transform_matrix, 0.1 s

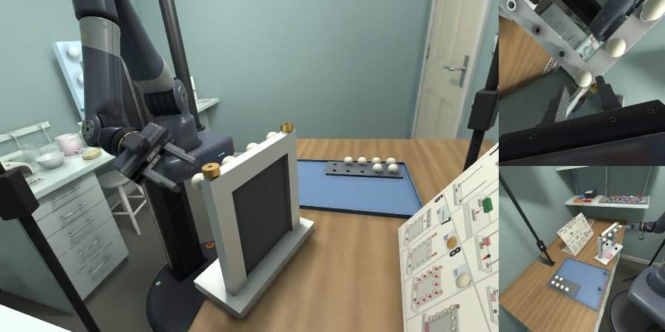R 461 -219 264, 94 17 -28, -1 87 50, 44. Base. Camera 843 -413 454, -66 62 -43, 72 68 -12
matrix: -0.330 -0.012 0.944 0.461 0.469 0.866 0.174 -0.219 -0.819 0.500 -0.280 0.264; gripper: 0.044
base: 0.000 0.000 0.000

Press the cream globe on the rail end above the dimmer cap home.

matrix: -0.375 0.134 0.917 0.451 0.489 0.869 0.072 -0.219 -0.788 0.476 -0.391 0.270
